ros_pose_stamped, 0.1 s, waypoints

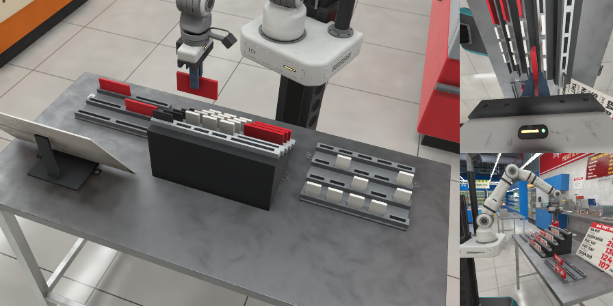R 604 102 260, 1 -1 -100, 94 34 0, 7. Base. Camera 1303 768 957, -56 -44 -70, -64 77 3
pose: {position: {x: 0.6037, y: 0.1022, z: 0.2599}, orientation: {x: 0.577, y: 0.817, z: -0.002, w: 0.005}}
gripper: {position: 0.0073}
base: {forward: 0.0000, left: 0.0000, turn_left: 0.000}

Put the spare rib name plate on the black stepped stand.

pose: {position: {x: 0.5972, y: 0.1330, z: 0.2654}, orientation: {x: 0.574, y: 0.819, z: 0.002, w: -0.001}}
gripper: {position: 0.0003}
base: {forward: 0.0003, left: 0.0000, turn_left: 0.000}
